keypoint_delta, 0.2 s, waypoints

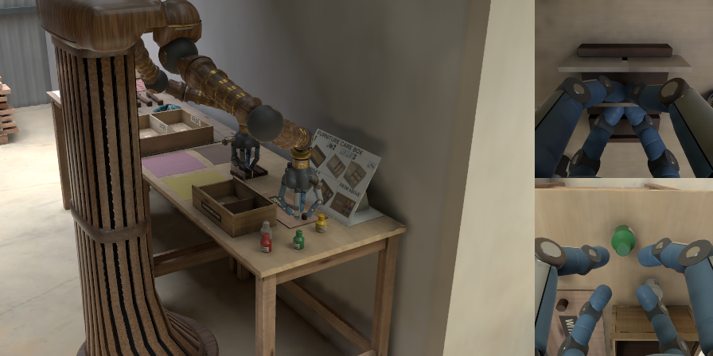R 127 1047 2181, 0 100 0, -98 0 21, 50, tips 0 -35 179, 35 0 179, 0 35 179, -35 0 179. L -91 1154 2878, 0 100 1, -98 0 22, 5, tips 0 12 178, 11 1 176, -2 -13 177, -13 -2 178. Base. Camera 2045, 0 39 92, 100 -1 0

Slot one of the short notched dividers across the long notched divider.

R500500500504500499495500501t500500500i500500500m500500500r500500500 L500498500505500499496500501t500486492i484497490m504519489r519504488 B500500500
